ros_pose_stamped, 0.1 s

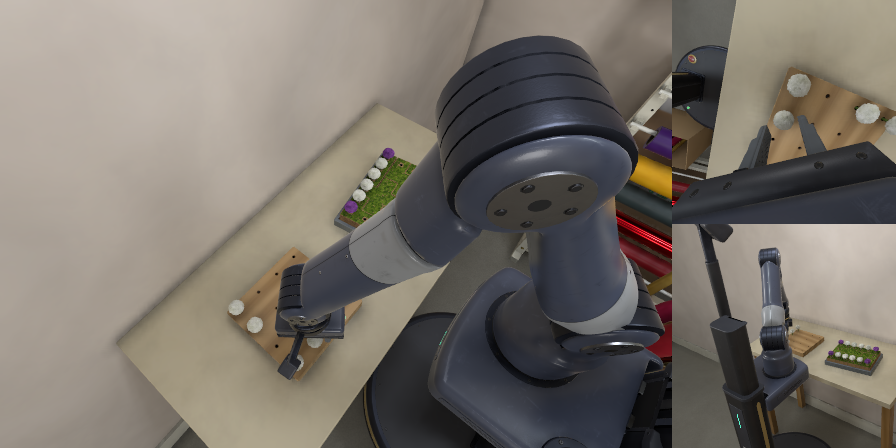R 369 231 84, 0 0 -100, 79 61 0, 41. Base. Camera 228 332 770, 33 -40 -86, -78 -63 -1
pose: {position: {x: 0.3689, y: 0.2311, z: 0.0841}, orientation: {x: -0.442, y: -0.897, z: -0.002, w: 0.000}}
gripper: {position: 0.0411}
base: {forward: 0.0000, left: 0.0000, turn_left: 0.000}

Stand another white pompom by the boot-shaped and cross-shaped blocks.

pose: {position: {x: 0.3687, y: 0.2307, z: 0.0735}, orientation: {x: -0.442, y: -0.897, z: -0.002, w: 0.000}}
base: {forward: 0.0000, left: -0.0001, turn_left: 0.000}
